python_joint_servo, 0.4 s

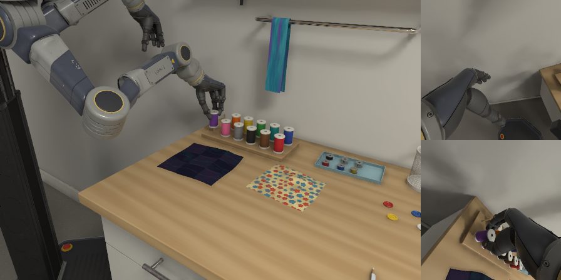R joints 33 56 -76 92 37 -65 3, 565 -72 980, 22 -18 -96, 71 71 3, 23, tips 15 26 124, 24 64 125, 6 64 125, -10 43 56, -22 42 51. L joints -90 83 61 109 -114 -91 40, 384 92 1171, 4 -6 -100, -46 -88 4, 96, tips 15 12 123, 21 -106 124, 4 -106 125, -13 -107 122, -28 -104 102. Torso joints 658. Camera 401 -1060 1364, 14 89 -43, 99 -15 0
right.servo_j([0.574, 0.973, -1.330, 1.598, 0.643, -1.128, 0.044])
right.gripper.move(0.023)
right.move_thumb(0.015, 0.026, 0.124)
right.move_index(0.024, 0.064, 0.125)
right.move_middle(0.006, 0.064, 0.125)
right.move_ring(-0.010, 0.043, 0.056)
right.move_little(-0.022, 0.042, 0.051)
left.servo_j([-1.565, 1.456, 1.066, 1.894, -1.993, -1.588, 0.695])
left.gripper.move(0.096)
left.move_thumb(0.015, 0.012, 0.123)
left.move_index(0.021, -0.106, 0.124)
left.move_middle(0.004, -0.106, 0.125)
left.move_ring(-0.013, -0.107, 0.122)
left.move_little(-0.028, -0.104, 0.102)
torso.move(0.658)

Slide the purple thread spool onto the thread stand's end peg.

right.servo_j([0.579, 0.952, -1.342, 1.587, 0.625, -1.107, 0.039])
right.gripper.move(0.008)
right.move_thumb(0.016, 0.040, 0.121)
right.move_index(0.022, 0.057, 0.123)
right.move_middle(0.006, 0.057, 0.123)
right.move_ring(-0.010, 0.044, 0.056)
right.move_little(-0.021, 0.041, 0.051)
